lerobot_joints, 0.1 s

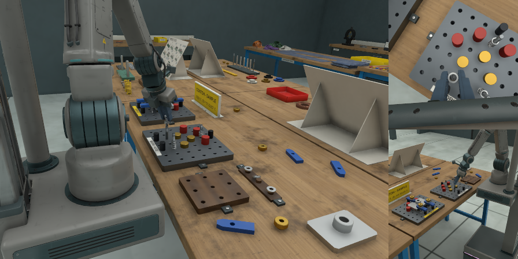R joints -84 13 -33 140 -5 5 24, 326 302 112, 35 24 -91, 55 -83 0, 17. Torso joints 540. Base. Camera 10 -590 460, 40 83 -39, 91 -42 3
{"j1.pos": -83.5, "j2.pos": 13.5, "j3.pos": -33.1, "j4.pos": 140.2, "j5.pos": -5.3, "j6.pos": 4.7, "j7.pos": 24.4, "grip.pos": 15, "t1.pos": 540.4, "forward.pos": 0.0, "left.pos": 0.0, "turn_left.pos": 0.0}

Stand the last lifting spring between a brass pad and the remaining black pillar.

{"j1.pos": -82.1, "j2.pos": 14.5, "j3.pos": -31.6, "j4.pos": 140.5, "j5.pos": -4.8, "j6.pos": 3.4, "j7.pos": 24.2, "grip.pos": 0, "t1.pos": 540.4, "forward.pos": 0.0, "left.pos": 0.0, "turn_left.pos": 0.0}
